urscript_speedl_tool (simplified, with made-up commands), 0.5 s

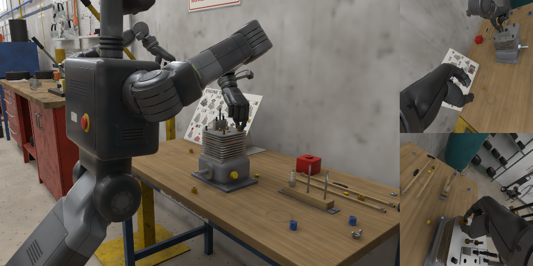R 140 266 1158, 1 100 0, 38 0 -92, 4, tips 14 34 124, 16 61 125, 7 44 67, -10 40 59, -21 40 53. L -146 120 1460, 0 100 -1, -100 0 8, 26, tips 15 -26 124, 24 -67 126, 7 -68 125, -10 -41 66, -21 -40 59. Base. Camera 1233, 0 24 97, 100 1 0

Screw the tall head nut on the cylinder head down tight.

right: speedl(in_tool([0.001, -0.002, -0.001, 0.00, 0.00, 1.76]), a=5)
right: rq_move(255)
right: set_thumb([0.000, 0.000, 0.000])
right: set_index([0.000, 0.000, 0.000])
right: set_middle([0.000, 0.000, -0.005])
right: set_ring([-0.002, 0.001, -0.003])
right: set_little([0.000, 0.001, -0.002])
left: speedl(in_tool([0.000, -0.001, 0.000, 0.00, 0.00, 0.00]), a=5)
left: rq_move(185)
left: set_thumb([0.000, 0.000, 0.000])
left: set_index([0.000, 0.000, 0.000])
left: set_middle([0.000, 0.000, 0.000])
left: set_ring([0.000, 0.000, 0.000])
left: set_little([0.000, 0.000, 0.000])
set_base([0.000, 0.000, 0.000])
